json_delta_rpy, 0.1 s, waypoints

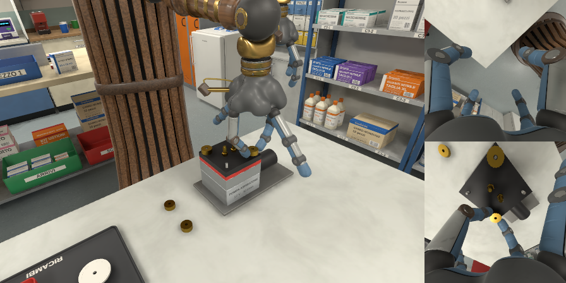R 555 282 137, 0 0 -100, -39 92 0, 23, tips 0 -21 179, 144 0 159, 0 21 180, -146 0 158. L 257 459 201, 0 0 -100, 40 -92 0, 137, tips 0 78 179, 78 0 179, 0 -78 179, -77 0 179. Camera 1040 97 472, -84 15 -52, 21 98 -5

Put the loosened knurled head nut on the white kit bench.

{"right": {"position": {"x": -0.5, "y": -0.6, "z": 0.3}, "rotation": {"roll": 0.1, "pitch": -0.1, "yaw": 0.5}, "grip": 0.04, "thumb": {"thumb_x": 0.0, "thumb_y": 2.0, "thumb_z": -2.0}, "index": {"index_x": 1.2, "index_y": 0.0, "index_z": -1.7}, "middle": {"middle_x": 0.0, "middle_y": -5.0, "middle_z": -3.0}, "ring": {"ring_x": -0.9, "ring_y": 0.0, "ring_z": -0.4}}, "left": {"position": {"x": -0.6, "y": -0.3, "z": 0.2}, "thumb": {"thumb_x": 0.0, "thumb_y": 0.7, "thumb_z": 0.0}, "index": {"index_x": 0.4, "index_y": 0.0, "index_z": -0.1}, "middle": {"middle_x": 0.0, "middle_y": -0.4, "middle_z": -0.1}, "ring": {"ring_x": -0.1, "ring_y": 0.0, "ring_z": -0.1}}}
